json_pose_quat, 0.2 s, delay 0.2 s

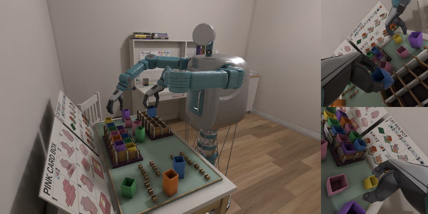R 632 -154 119, 0 0 -100, 84 55 0, 62, tips 15 8 125, 24 85 126, 7 85 126. L 427 7 190, 0 1 -100, -98 -19 0, 40, tips 15 -18 124, 24 -73 125, 7 -72 125. Base. Camera 651 943 564, -27 -89 -37, -96 28 2
{"right": {"position": [0.632, -0.154, 0.119], "rotation": [0.002, -0.475, -0.880, 0.001], "gripper": 0.062, "thumb": [0.015, 0.008, 0.125], "index": [0.024, 0.085, 0.126], "middle": [0.007, 0.085, 0.126]}, "left": {"position": [0.427, 0.007, 0.190], "rotation": [0.003, -0.771, 0.636, 0.000], "gripper": 0.040, "thumb": [0.015, -0.018, 0.124], "index": [0.024, -0.073, 0.125], "middle": [0.007, -0.072, 0.125]}, "base": [0.000, 0.000, 0.000]}

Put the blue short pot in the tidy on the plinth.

{"right": {"position": [0.673, -0.152, 0.109], "rotation": [-0.001, -0.674, -0.738, 0.002], "gripper": 0.063, "index": [0.024, 0.085, 0.125]}, "left": {"position": [0.379, -0.063, 0.155], "rotation": [0.002, -0.767, 0.642, 0.000], "gripper": 0.025, "thumb": [0.015, -0.026, 0.123], "index": [0.024, -0.069, 0.124], "middle": [0.007, -0.068, 0.124]}}
